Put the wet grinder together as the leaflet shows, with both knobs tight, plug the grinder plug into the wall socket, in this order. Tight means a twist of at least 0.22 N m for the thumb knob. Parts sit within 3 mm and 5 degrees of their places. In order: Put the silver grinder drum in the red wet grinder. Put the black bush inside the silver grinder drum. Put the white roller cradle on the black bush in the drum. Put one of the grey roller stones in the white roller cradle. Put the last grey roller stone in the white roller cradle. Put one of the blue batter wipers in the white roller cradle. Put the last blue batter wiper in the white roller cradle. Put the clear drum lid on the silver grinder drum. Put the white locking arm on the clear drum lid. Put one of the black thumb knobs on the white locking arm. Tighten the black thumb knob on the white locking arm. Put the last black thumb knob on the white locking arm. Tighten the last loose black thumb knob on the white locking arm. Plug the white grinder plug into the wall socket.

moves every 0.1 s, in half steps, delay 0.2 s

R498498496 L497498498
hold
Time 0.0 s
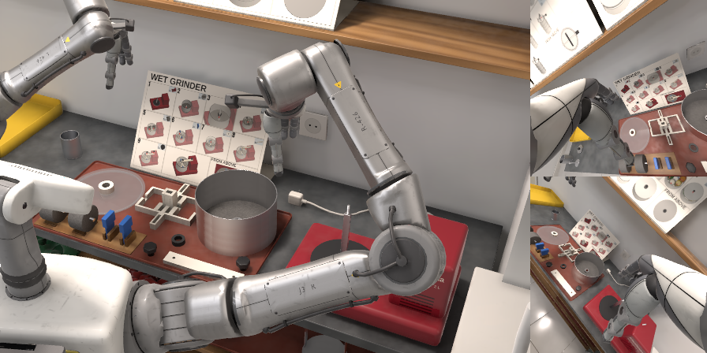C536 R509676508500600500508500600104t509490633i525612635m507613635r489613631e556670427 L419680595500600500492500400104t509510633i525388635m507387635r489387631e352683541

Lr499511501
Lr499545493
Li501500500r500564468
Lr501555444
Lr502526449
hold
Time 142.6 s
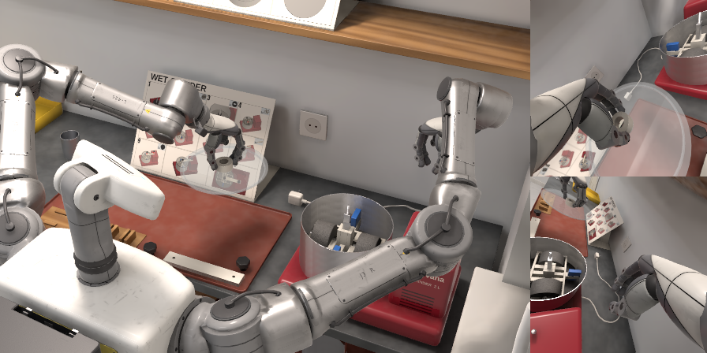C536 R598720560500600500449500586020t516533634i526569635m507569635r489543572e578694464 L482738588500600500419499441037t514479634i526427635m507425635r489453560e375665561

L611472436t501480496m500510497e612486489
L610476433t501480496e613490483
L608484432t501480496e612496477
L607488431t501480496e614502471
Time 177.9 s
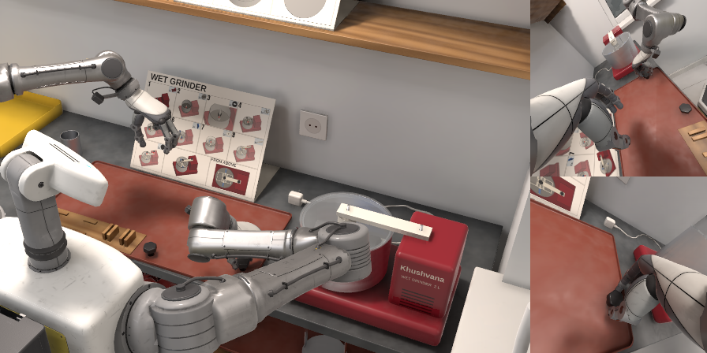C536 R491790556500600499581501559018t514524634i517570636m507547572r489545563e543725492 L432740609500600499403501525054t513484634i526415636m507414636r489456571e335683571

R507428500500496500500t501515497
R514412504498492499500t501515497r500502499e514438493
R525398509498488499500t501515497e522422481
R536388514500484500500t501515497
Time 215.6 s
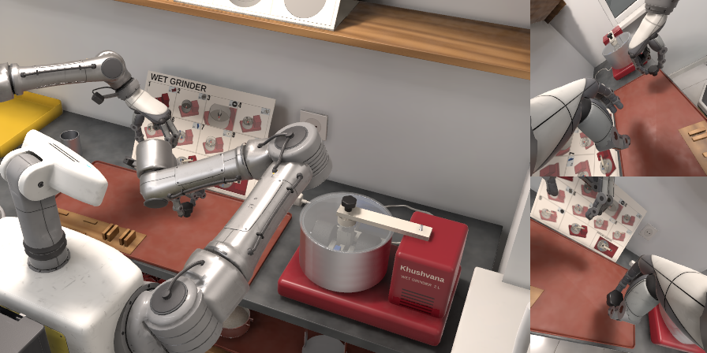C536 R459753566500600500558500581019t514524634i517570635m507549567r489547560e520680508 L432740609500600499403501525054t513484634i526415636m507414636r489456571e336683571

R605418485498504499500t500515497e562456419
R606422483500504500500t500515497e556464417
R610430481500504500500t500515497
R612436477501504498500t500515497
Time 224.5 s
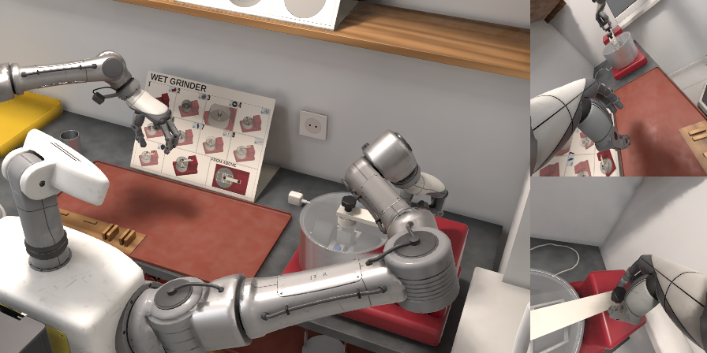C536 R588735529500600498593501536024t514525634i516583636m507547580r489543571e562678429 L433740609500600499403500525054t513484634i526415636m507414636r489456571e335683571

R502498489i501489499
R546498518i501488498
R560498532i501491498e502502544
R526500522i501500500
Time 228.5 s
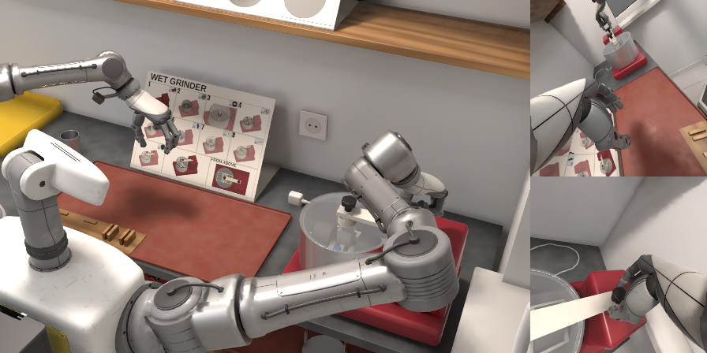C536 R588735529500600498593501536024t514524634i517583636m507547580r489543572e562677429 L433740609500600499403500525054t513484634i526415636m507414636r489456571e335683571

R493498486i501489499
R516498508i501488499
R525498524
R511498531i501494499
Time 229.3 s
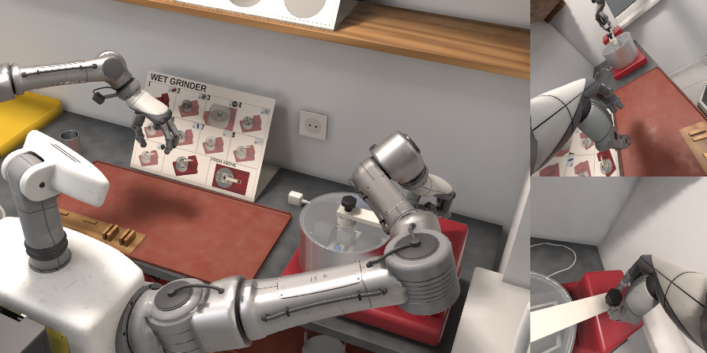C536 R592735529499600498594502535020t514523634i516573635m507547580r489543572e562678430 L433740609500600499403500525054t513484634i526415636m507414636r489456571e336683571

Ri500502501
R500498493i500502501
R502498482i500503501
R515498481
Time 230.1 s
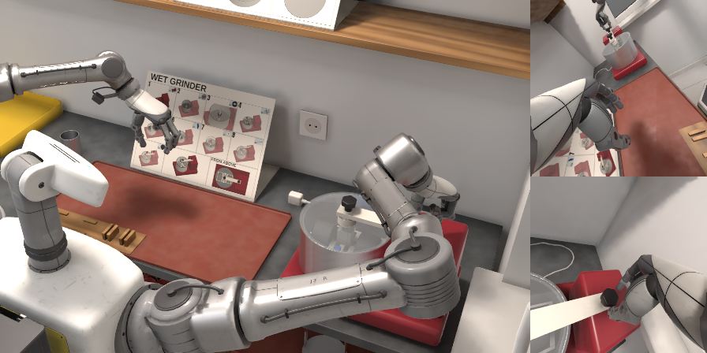C536 R595735527499600498593501535024t514522635i517577636m507547580r489543572e563679428 L433740608500600499403500525054t513484634i526415636m507414636r489456571e335683571

R477498516t501509499e499494521
R479498525t501509499e499496528
R487500527t502510499
R499500528t502512499
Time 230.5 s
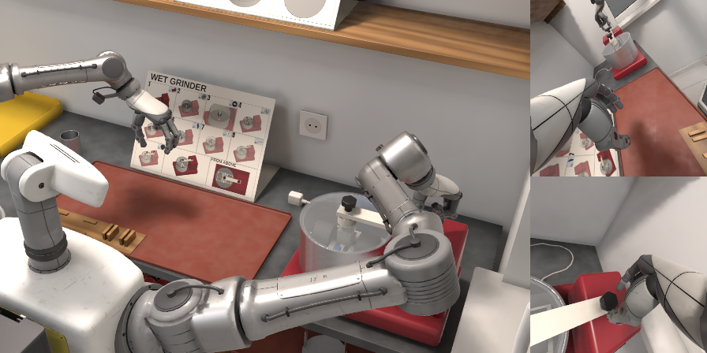C536 R595735529499600498593501536029t513517635i517577636m507547580r489543572e562678430 L433740608500600500403500525054t513484634i526415636m507414636r489456571e336683571

R509500527t502513498
R495500508t502515498
R452498478t503516498
R437496464t502512498
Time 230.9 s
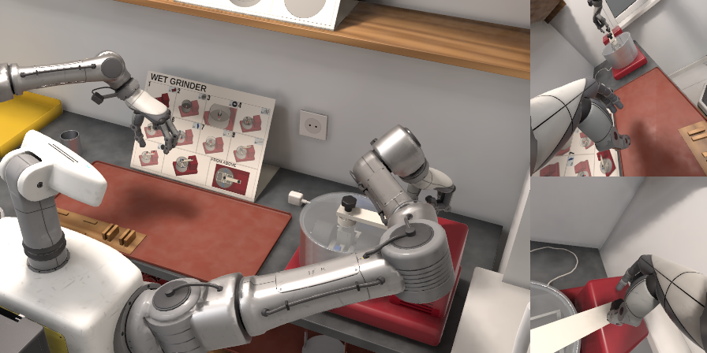C536 R593735535499600498593501536029t513517635i517577636m507547580r489543572e562678436 L432740609500600499403501525054t513484634i526415636m507414636r489456571e336683571

R470496473t500501500
R505498484t499493501i499498499
R517500480t498492502i498493499
R516498472t499494501
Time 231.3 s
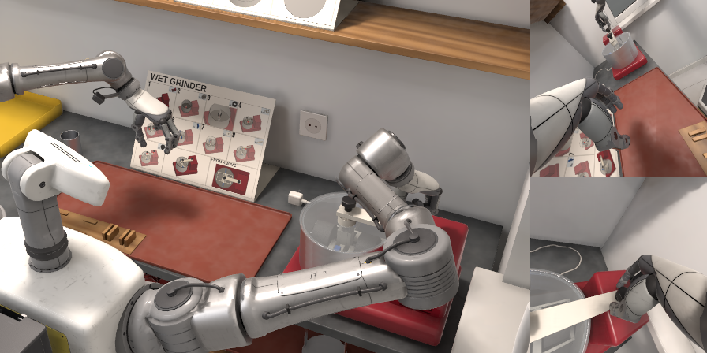C536 R585735531500600499593500536017t516532633i518584636m507547580r489543572e562678431 L433740608500600499403500525054t513484634i526415636m507414636r489456571e335683571

R507498467i499493499
R496498466t500499500i500491499
R485498471i500490498
R502498489i501489498
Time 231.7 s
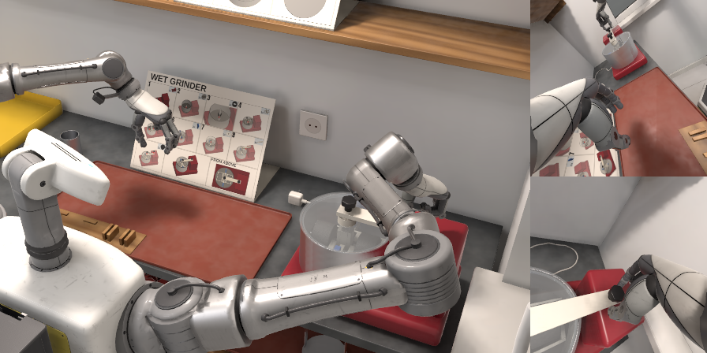C536 R589735527500600499593501536025t514524634i516583636m507547580r489543572e562678427 L433740609500600499403500525054t513484634i526415636m507414636r489456571e335683571

R547498519i501489498e501500532
R560498532
R526498522i500501501m500500501
R489498510i500505501
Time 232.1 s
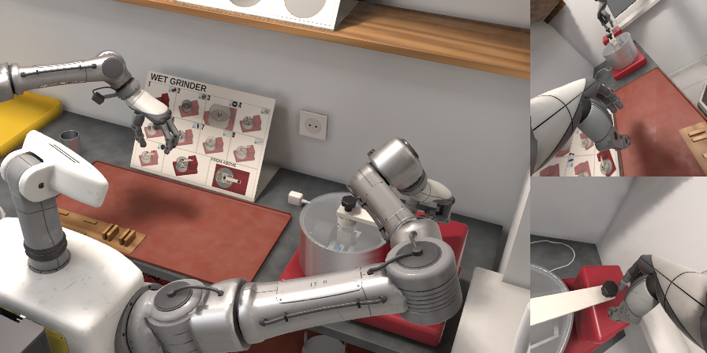C536 R592735525499600498594501535021t514523634i516574634m507547580r489543572e562678426 L433740608500600500403500525054t513484634i526415636m507414636r489456571e336683571

R477500514t501508499i500505501
R480500523t501508499
R488500530t502508499
R498500529t502510499
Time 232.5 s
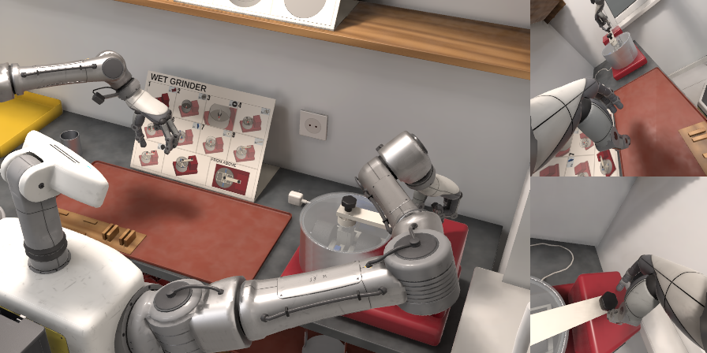C536 R594735528499600498593501536027t513518635i516577635m507547580r489543572e562678430 L433740608500600500403500525054t513484634i526415636m507414636r489456571e336683571

R510500525t502512499
R495500508t502513498
R452500478t503515498
R436498463t502512498
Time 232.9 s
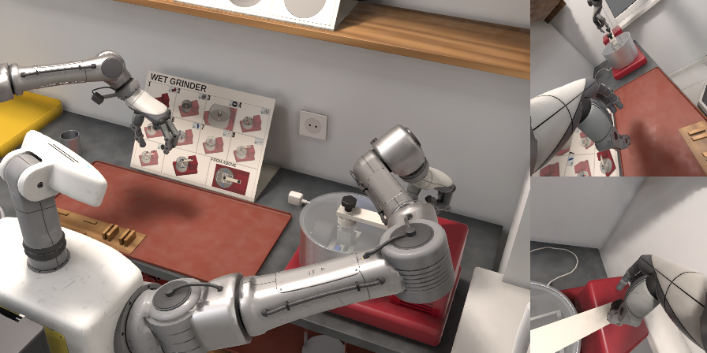C536 R593735535499600498593502536029t513517635i516578635m507547580r489543572e562678436 L432740609500600499403501525054t513484634i526415636m507414636r489456571e336683571

R468496472t500500501
R505496484t499494501
R519498481t499493501i499493499
R516498472i499493499
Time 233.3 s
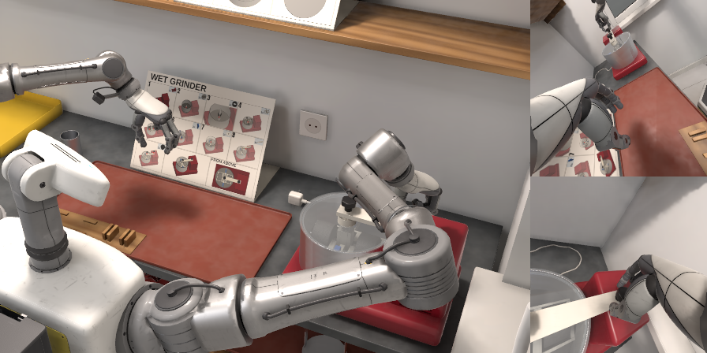C536 R585735531500600499593500536018t515531633i517584636m507547580r489543572e562678431 L433740608500600499403500525054t513484634i526415636m507414636r489456571e335683571

R507498467i499493499
R497498465t500499500i499491499e498494482
R486498470i499490499
R491498485i500489499
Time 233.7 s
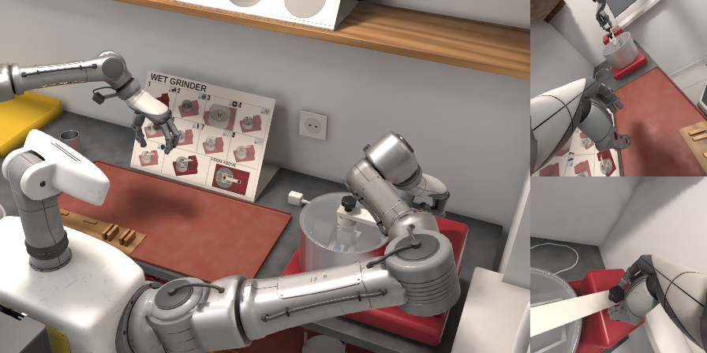C536 R589735528500600499593501536025t514524634i516584636m507547580r489543572e562678427 L433740609500600499403500525054t513484634i526415636m507414636r489456571e335683571

R515498507i501489499
R527498525i502490499
R513498532
R495500526
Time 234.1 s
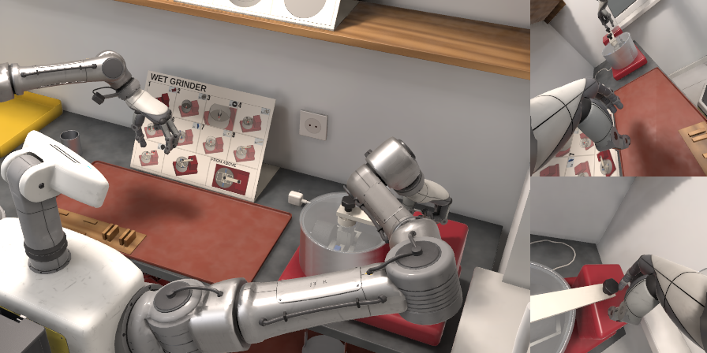C536 R590735524499600498594501535022t514524634i515576635m507547580r489543572e562677425 L433740608500600500403500525054t513484634i526415636m507414636r489456571e336683571

R492498512i500501500
Ri500502500
Ri500503500
hold
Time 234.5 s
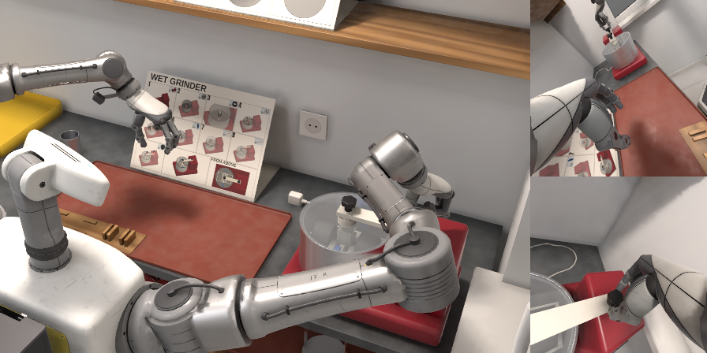C536 R591735530499600498594501535020t514524634i517573635m507547580r489543572e562678430 L433740609500600499403500525054t513484634i526415636m507414636r489456571e335683571

Rt500502500i499498500
Rt501504501
hold
Rt500499500i500497500
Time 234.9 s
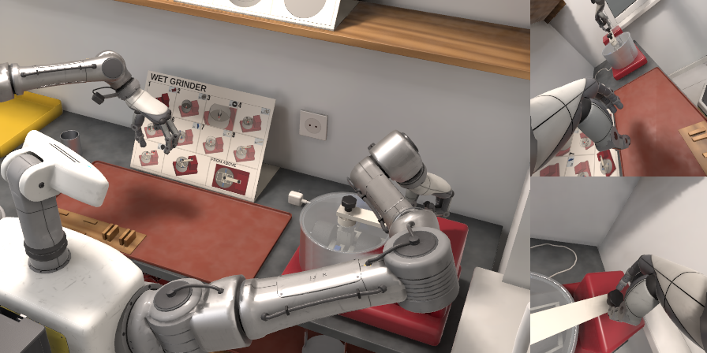C536 R591735529499600498594501535021t514524634i516575635m507547580r489543572e562678430 L433740608500600499403500525054t513484634i526415636m507414636r489456571e335683571

Rt500502499i501500500
Rt501512497i502491498m500500498r500500498
Rt502523494i503481494m500500496r500500497
Rt503530491i504473491r500500497
Rt503529491m500500497r500500497
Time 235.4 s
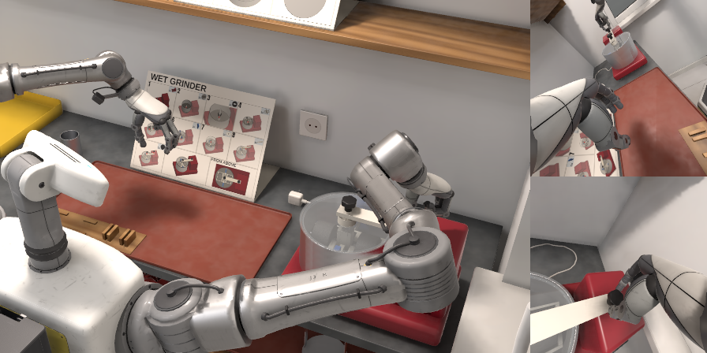C536 R591735529499600498594501535017t515527634i517573635m507547579r489543571e562678430 L433740608500600499403500525054t513484634i526415636m507414636r489456571e335683571

Rt503528491m500500497r500500497
Rt503528491i503475491m500500497r500500497
Rt503528491m500500497r500500497
R498498499500508500500t503528491m500500497r500501497
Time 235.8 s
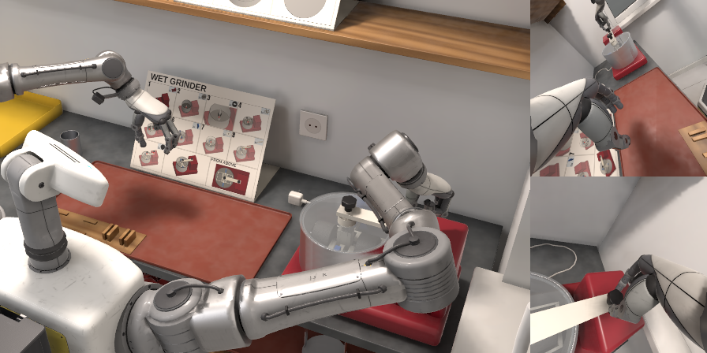C536 R591735529499600498594501535015t515528634i518572635m507547575r489543567e562678430 L433740608500600499403500525054t513484634i526415636m507414636r489456571e336683571

R499498497500526500500t503528491m500500497r500501497
R499498497500540500500t503528491m500500497r500501497
R498498499498546499500t503528491m500500497
R498498499499546497500t503528491m500501497r500501498e494494553
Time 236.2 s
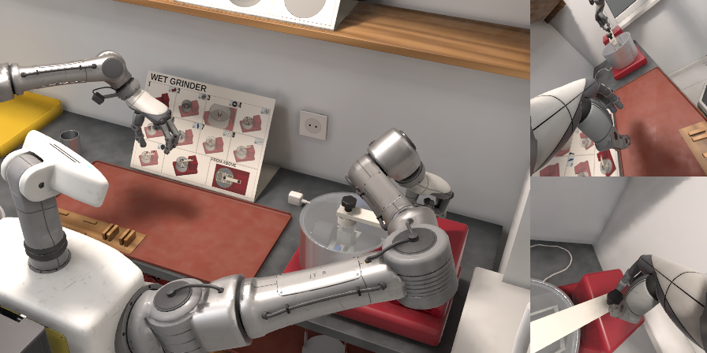C536 R591735529499600499597501524015t515528634i518572635m507547571r489544563e562678432 L433740608500600499403500525054t513484634i526415636m507414636r489456571e335683571

R498498499499546497500t503528490
R499498497498548499500t503528490m500501499r500502499
R499498497498548499500t504528491
R499498497498548499500t503528491
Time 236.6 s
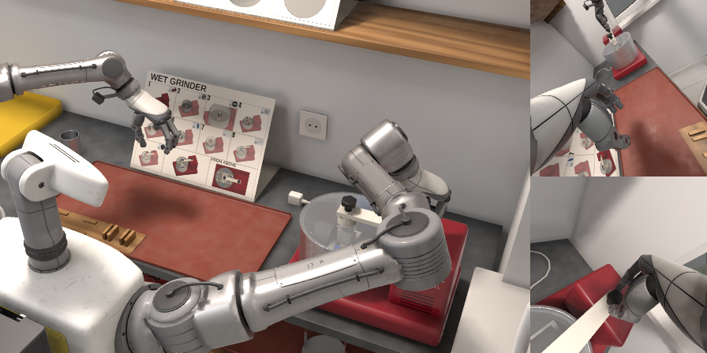C536 R591735529499600499600500490016t515528634i518572635m507548568r489545561e561677440 L433740608500600499403500525054t513484634i526415636m507414636r489456571e336683571

R499498497498546499500t503528491
R499498497498538499500t503528491
R498498499499522497500t504528491
Rt504529490
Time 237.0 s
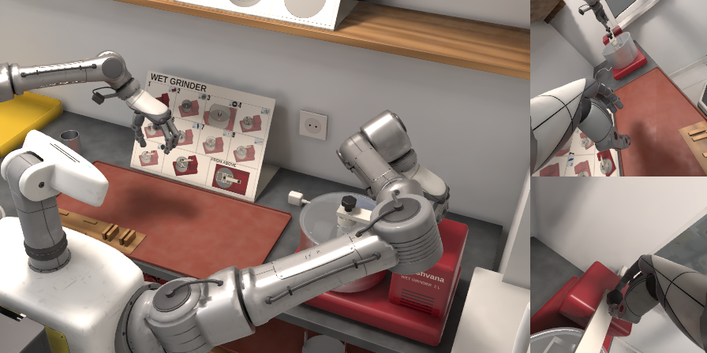C536 R591735529499600498591500458016t515528634i518572635m507548568r489547560e560677450 L433740609500600499403500525054t513484634i526415636m507414636r489456571e335683571

R499498497500502500500t504528491
Rt504528491
Rt504528491
Rt504529490
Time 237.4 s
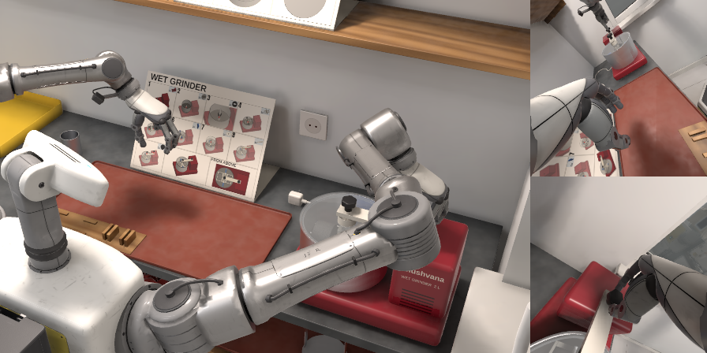C536 R591735529499600498589500454016t515528634i518571635m507548568r489547560e560677452 L433740608500600499403500525054t513484634i526415636m507414636r489456571e335683571

Rt502516496i500486496
Rt500501500i500499500
Rt500499500i500501500
hold
Rt500500499i500501500
Ri500501500
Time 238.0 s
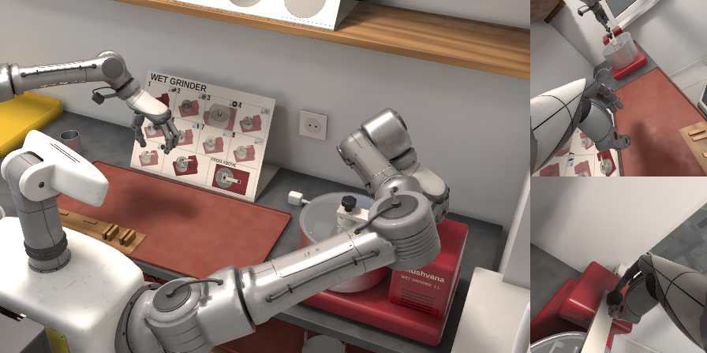C536 R591735529499600498588500453019t514525634i518573635m507548568r489547560e560677452 L433740608500600499403500525054t513484634i526415636m507414636r489456571e335683571

Rt499496500i500504500
Rt499494500i499508500m500499505r500498505
Ri499506500m500498508
Rt500498500i499503500m500498508r500499506
Ri499500500m500500507r500499506
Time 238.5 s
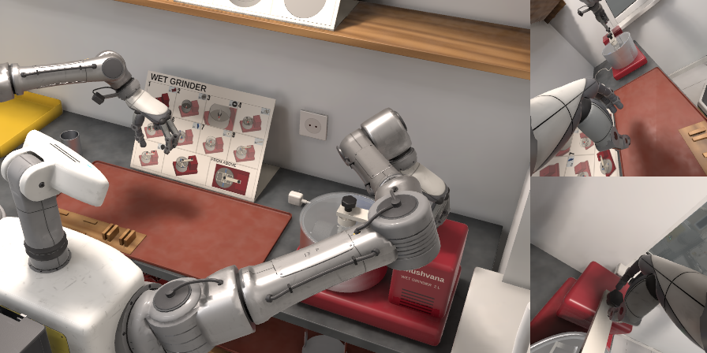C536 R591735529499600498588500453026t514521634i518579635m507548570r489546563e560677452 L433740608500600499403500525054t513484634i526415636m507414636r489456571e335683571

Rt500501500r500499505
Rm500501503r500499504
hold
hold
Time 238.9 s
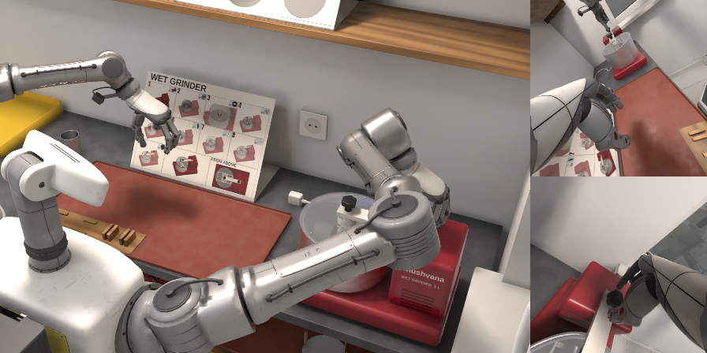C536 R591735529499600498588500453027t514520634i517580635m507547579r489544570e560677452 L433740608500600499403500525054t513484634i526415636m507414636r489456571e335683571

Li500499500m500501500
Lt499505501i498493501m499509497
Lt498514501i495483501m498525481
Lt497521500i493481500m499534461
Lt497520498i494481497m501528456
Li495489497m501514469
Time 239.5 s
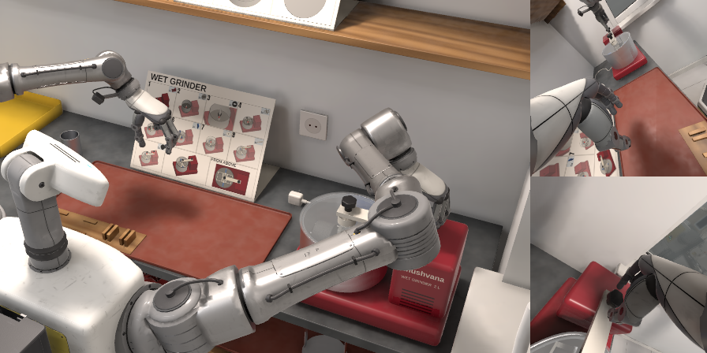C536 R591735529499600498588500453027t514520634i516580635m507547580r489544571e560677452 L433740608500600499403500525058t512490635i524407637m506425630r489456571e335683571

Lm501504486
Lm500502493
Lm500500495
hold
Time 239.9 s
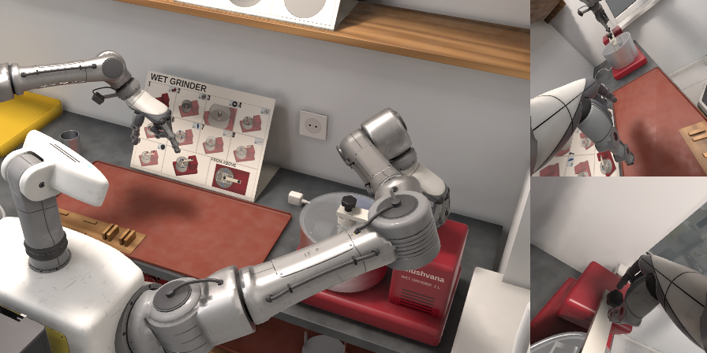C536 R591735529499600498588500453027t514520634i516580635m507547580r489544571e560677452 L433740608500600499403500525072t509509633i517388634m506453586r489456571e335683571

Lm500499498
hold
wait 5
R498492499 L496502500503498499500t501494501i500509502
R496484500 L492508505510496499500t502490501i500510502
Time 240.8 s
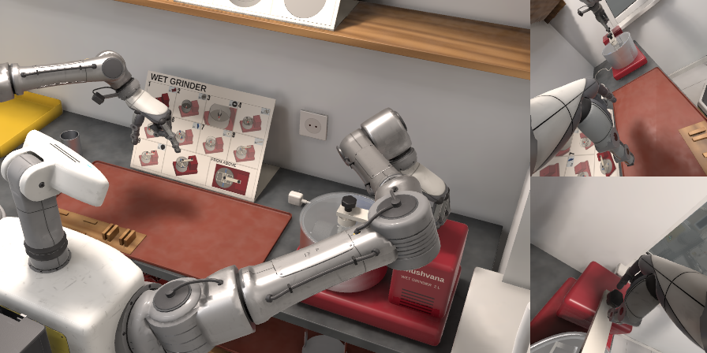C536 R591735529499600498588500453027t514520634i516580635m507547580r489544571e560677452 L433740608500600499403500525073t509510633i516388634m506453580r489456571e335683571

R484468499500496500500e493484507 L483522515520494499500t502488501i500509501
R468454501500492500500e491476503 L475534524532490499500t501495500i500505500
R439452506500484500500e492476502 L466546530543486497500t501496500i500504500
R411460512500478500500e486468503 L460554536551484495500t500497500
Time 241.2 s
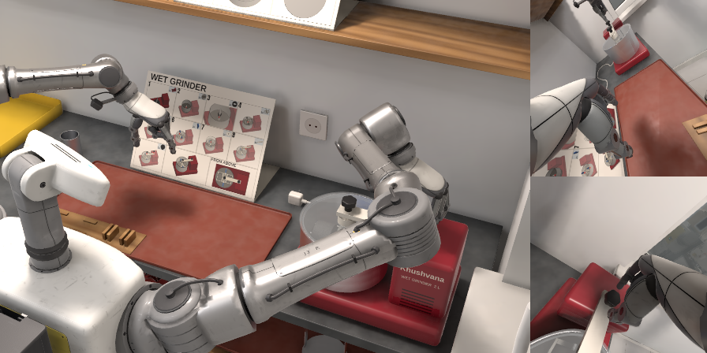C536 R589730529499600498589500455027t514520634i516580635m507547580r489544571e559676452 L431743612500600509402498522057t510499634i516398636m506453580r489456571e333683570

R394476512500474500500e483462508 L462556537551484495500t500490501i500509501m500500498r500500499
R388490515500470500500e485472512 L466556535548486495500t500499500i499500500m501500500r500500501e459550490
R381500518499468502500e488482518 L468558534551488495500t500493500i500507500m500500499r500500499e456590495
R375502519501466503500e485486526 L467562536553486496500t499504499i500497499m500500501r500500501e457626493
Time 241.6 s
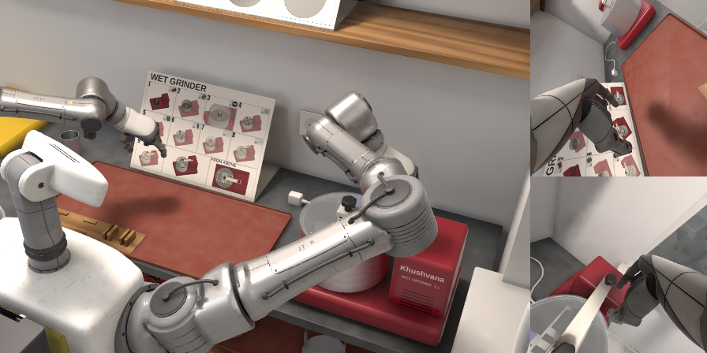C536 R571723532501600498595499470027t514520634i516580635m507547580r489544571e557669451 L423754621499591542401495509048t511493634i516405636m506453579r489456571e323684566

R371502519501466503500e484486532 L464560537551484495500e463634490
R368502517501466503500e480486542 L464558537551484495500e473630487
R366502516499466502500e476484549 L472548529544488495500
R365502517499464502500e470486557 L480538520533492497500
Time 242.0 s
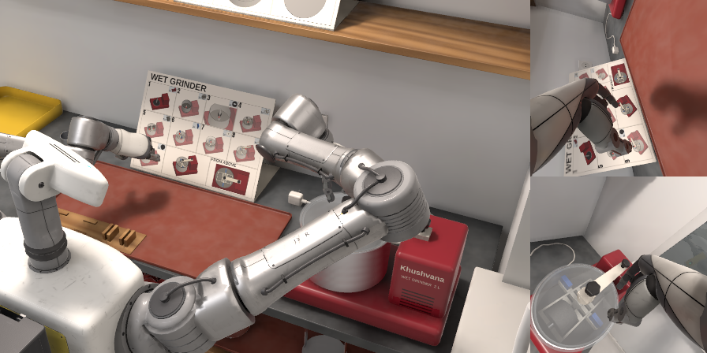C536 R544724536501600499600499494027t514520634i516580635m507547580r489544571e554665455 L416766630495570571400497497050t511495634i516403635m507453580r489456571e314706564

R367502518501464503500e467486562 L487522513520494499500
R367502518500464504500e463486564 L494508506510498499500
R368504517500464504500e457486567 L500500500506500499500
R366502516501464503500
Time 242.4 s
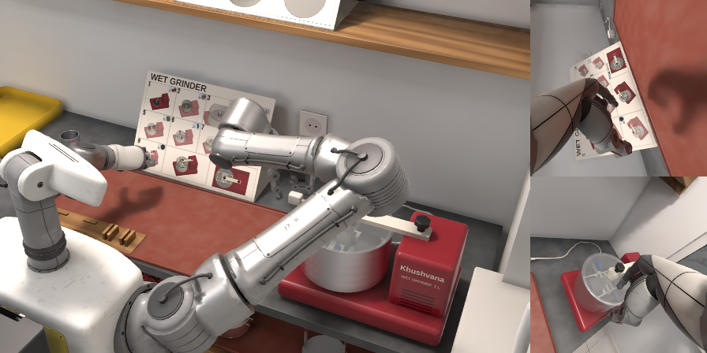C536 R516725541501600499598499520027t514520634i516580635m507547580r489544571e548661466 L412772635492556583400500490052t511496634i516403635m507453580r489456572e312722561

R368502517501466503500
R370502516501466503500
R388502515501470503500
R410502511501476503500
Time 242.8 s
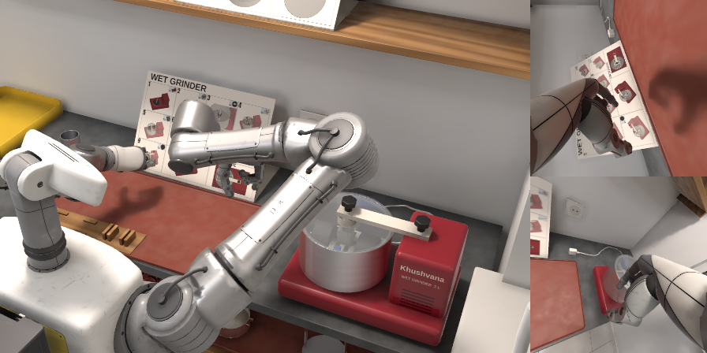C536 R488725545501600499590499544027t514520634i516580635m507547580r489544571e537657480 L412772635492554584400500491052t511496634i516403635m507453580r489456572e312724561

R440500504501484503500
R468500501501490503500
R488498500
hold
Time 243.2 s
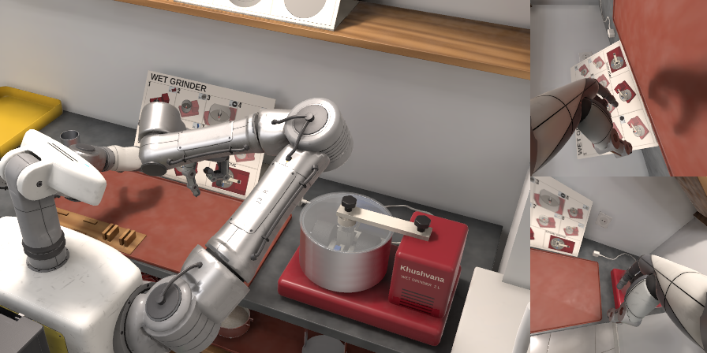C536 R471726547501600499582500558027t514520634i516580635m507547580r489544571e527657490 L412772636492554584400500491052t511496634i516403635m507453580r489456572e312724561

hold
R499500497
hold
hold
hold
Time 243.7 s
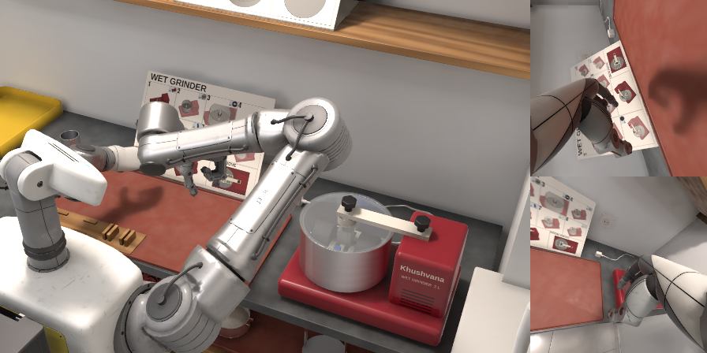C536 R470726547500600500581500559027t514520634i516580635m507547580r489544571e527657491 L412772635492554584400500491052t511496634i516403635m507453580r489456572e312724561

R503500495
hold
R503498495
hold
hold
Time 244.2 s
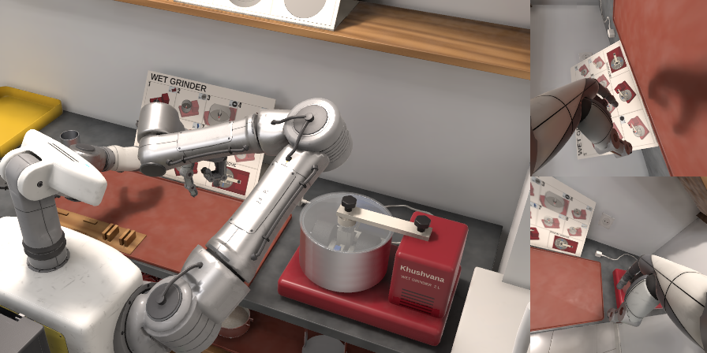C536 R470726547500600500581500559027t514520634i516580635m507547580r489544571e527657491 L412772635492554584400500491052t511496634i516403635m507453580r489456572e312724561

B500500499
B502500491
B506500478
B510499464
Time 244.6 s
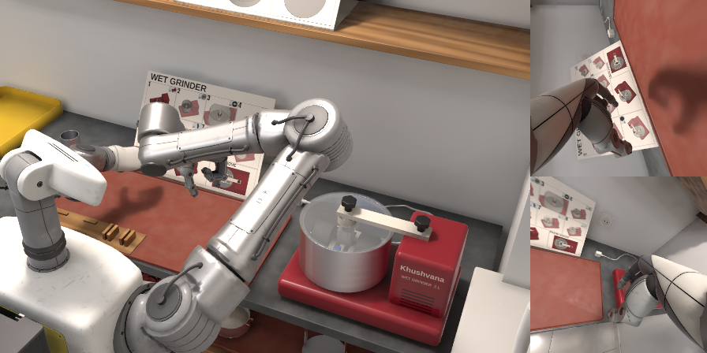C536 R471726547500600500581500558027t514520634i516580635m507547580r489544571e527657491 L413772636493554584400500491052t511496634i516403635m507453580r489456572e312724561

B514499451
B516499439
B518498431
B520498427
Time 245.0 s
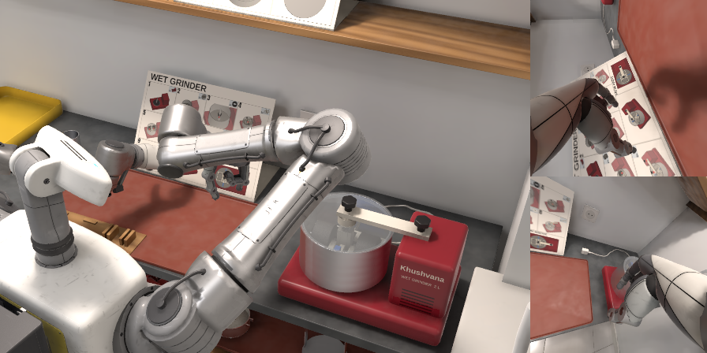C536 R486726543500600499588500548027t514520634i516580635m507547580r489544571e534657482 L439772638503554584400500503052t511496634i516403635m507453580r489456572e327724573

B520498426
B519498427
B518498432
B516498440
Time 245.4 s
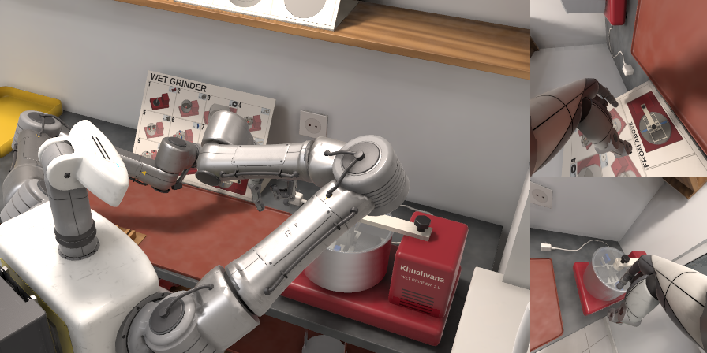C536 R512726531500600500596500528027t514520634i516580635m507547580r489544571e545657461 L486773633520554581403500524052t511496634i516403635m507453580r489456572e362724594

B513499451
B510500464
B506500479
hold
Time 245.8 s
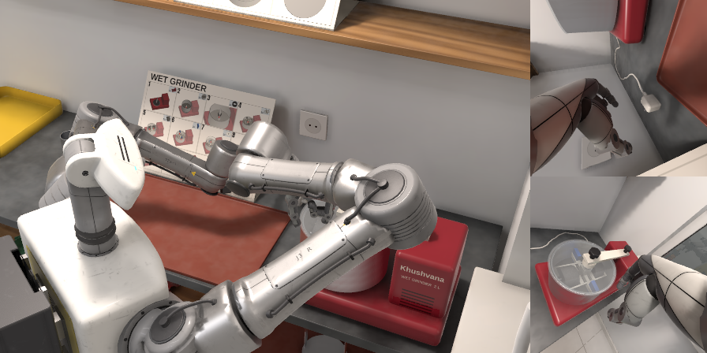C536 R530726517499600500599501512027t514520634i516580635m507547580r489544571e551657442 L521772623534554577408500540052t511496634i516403635m507453580r489456572e394724606

hold
L498496496500500500500
L499498497
hold
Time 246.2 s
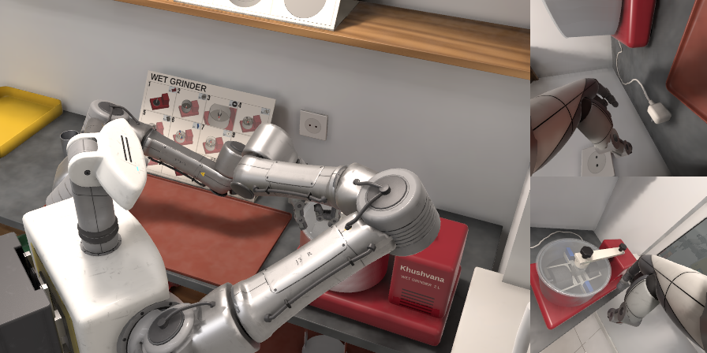C536 R531726515500600500600500510027t514520634i516580635m507547580r489544571e552657438 L526772621535554576409500542052t511496634i516403635m507453580r489456572e401724607

hold
hold
hold
L498512496t501497500i500504500
L499528497t501494500i500506500
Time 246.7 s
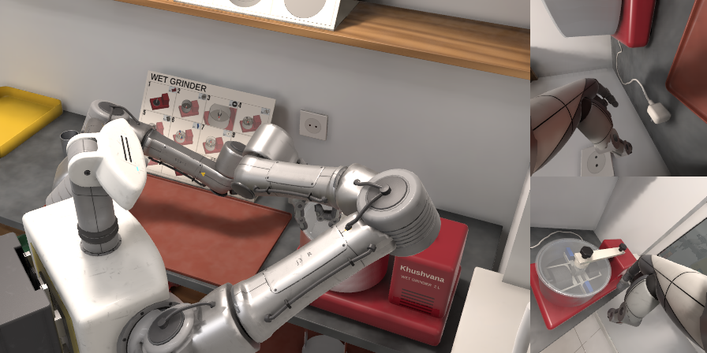C536 R532726515500600500600500510027t514520634i516580635m507547580r489544571e552657438 L526772621535554576409500542052t511496634i516403635m507453580r489456572e401724607

L499538497i500506500
L499536497t501495500i500506500
L498536496500502500500t501495500i500506500
L498532496i500505500
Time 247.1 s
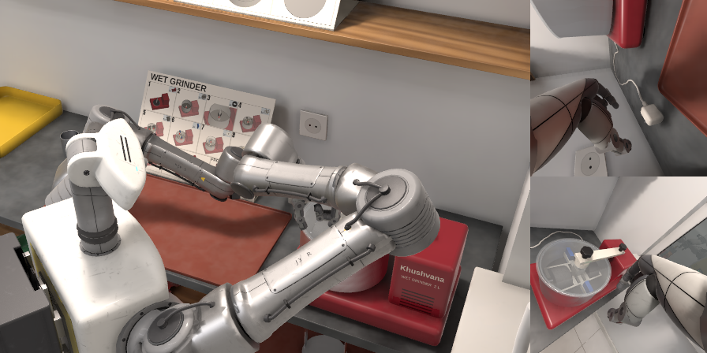C536 R532726516500600500600500510027t514520634i516580635m507547580r489544571e552657439 L526778621535554576409500542045t512491634i516408635m507453580r489456572e402728607

L497532498t501496500i500505500
L499532497t501497500i500505500
L499530497i500505500
L501526498i500505500
